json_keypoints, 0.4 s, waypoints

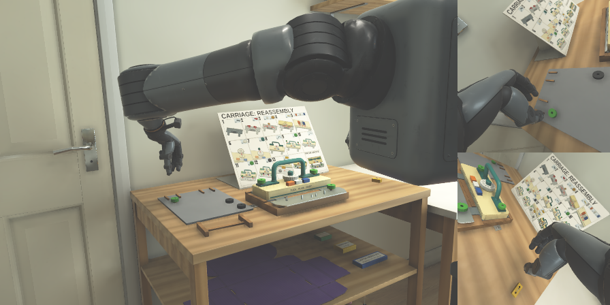R 680 -272 122, -1 0 -100, 70 71 -1, 31, tips 17 23 124, 26 70 125, 6 71 125, -13 40 66. L 693 387 117, 1 0 -100, -88 48 -1, 33, tips 17 -22 124, 26 -72 125, 6 -71 125, -13 -40 66. Base. Camera -394 467 356, 96 -23 -18, -24 -97 -4
{"right": {"points": [680.9, -271.9, 242.0, 662.0, -290.5, 122.2, 698.2, -254.1, 121.9], "thumb": [16.7, 22.6, 123.7], "index": [25.6, 70.2, 124.9], "middle": [5.6, 70.7, 124.7], "ring": [-13.1, 40.3, 66.3]}, "left": {"points": [692.4, 387.1, 237.1, 670.2, 400.0, 116.9, 716.7, 374.7, 117.3], "thumb": [16.9, -22.2, 123.6], "index": [25.8, -71.6, 125.0], "middle": [5.6, -71.5, 124.9], "ring": [-13.1, -40.4, 66.2]}, "base": [0.0, 0.0, 0.000]}

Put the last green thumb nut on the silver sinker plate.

{"right": {"points": [681.1, -272.3, 241.9, 662.0, -291.1, 122.1, 698.5, -254.2, 121.7], "thumb": [16.9, 22.8, 123.8], "index": [25.3, 69.7, 124.9], "middle": [5.6, 70.8, 124.6], "ring": [-13.4, 40.4, 65.7]}, "left": {"points": [693.3, 386.2, 142.3, 671.3, 398.7, 22.0, 717.9, 373.8, 22.5], "thumb": [17.0, -21.8, 124.3], "index": [25.5, -71.7, 124.9], "ring": [-13.2, -40.4, 66.3]}, "base": [0.1, 0.0, 0.000]}
